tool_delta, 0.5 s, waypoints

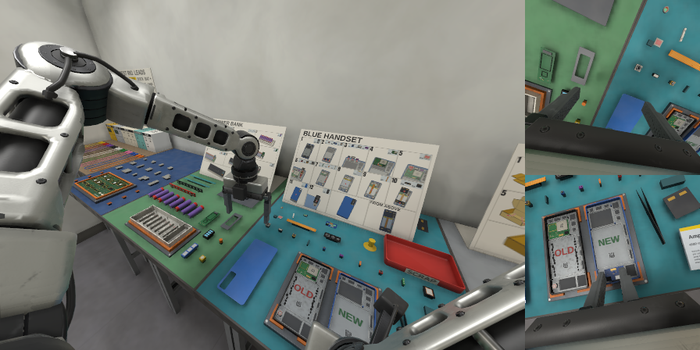R 132 386 119, 25 87 43, 86 0 -52, 24. L -45 336 407, 0 100 0, 93 0 -36, 110. Base. Camera 422, 0 46 89, 100 0 0

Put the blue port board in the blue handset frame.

R498500505500500501497 L500500499 B500500500
